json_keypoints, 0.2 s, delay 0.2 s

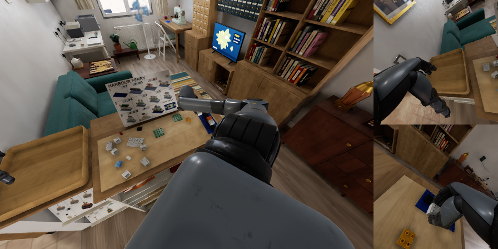R 348 -631 91, 1 1 -100, -59 -80 -1, 26, tips 17 24 123, 25 67 124, 6 67 124, -14 42 56. L 597 107 362, 0 0 -100, -100 0 0, 96, tips 17 13 122, 29 -106 123, 6 -107 125, -18 -107 121. Base. Head -58 51. Camera 91 -65 707, 34 -53 -78, -85 -53 0
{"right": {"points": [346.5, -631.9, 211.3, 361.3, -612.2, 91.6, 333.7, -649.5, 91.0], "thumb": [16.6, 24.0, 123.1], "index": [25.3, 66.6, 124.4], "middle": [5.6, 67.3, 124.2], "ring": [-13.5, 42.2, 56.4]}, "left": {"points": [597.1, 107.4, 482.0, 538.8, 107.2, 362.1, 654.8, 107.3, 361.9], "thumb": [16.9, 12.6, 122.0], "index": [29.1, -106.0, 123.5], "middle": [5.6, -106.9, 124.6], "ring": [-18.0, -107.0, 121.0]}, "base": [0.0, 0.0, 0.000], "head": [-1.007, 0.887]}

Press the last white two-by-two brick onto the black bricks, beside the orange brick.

{"right": {"points": [301.4, -671.9, 208.4, 311.2, -659.3, 88.5, 291.4, -684.1, 88.4], "thumb": [18.5, 41.6, 118.8], "index": [24.3, 58.2, 122.1], "middle": [5.6, 59.9, 121.5], "ring": [-13.4, 42.3, 56.3]}, "left": {"points": [597.1, 107.3, 482.2, 538.9, 107.2, 362.2, 654.9, 107.3, 362.1]}}
